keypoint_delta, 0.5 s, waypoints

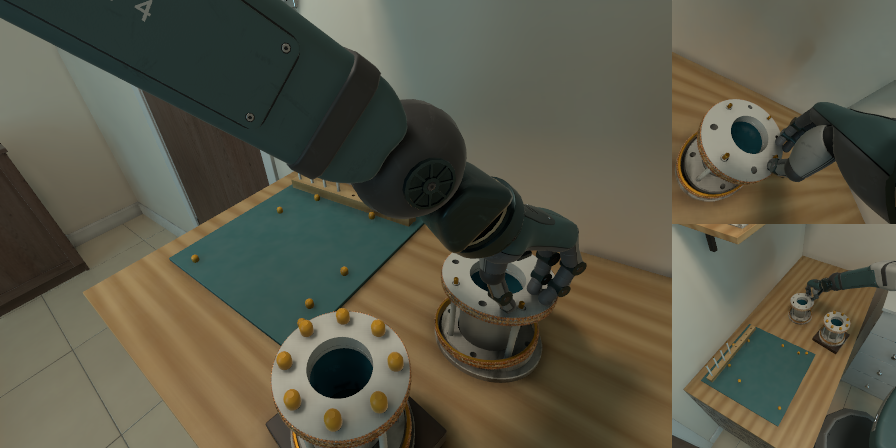R 163 290 254, 13 99 0, 95 -13 27, 22, tips 15 28 124, 21 65 126, 4 65 126. Base. Camera 425, -7 57 82, 99 13 0

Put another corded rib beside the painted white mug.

R500498499505499503496500501t500500500i500500500m500500500 B500500500
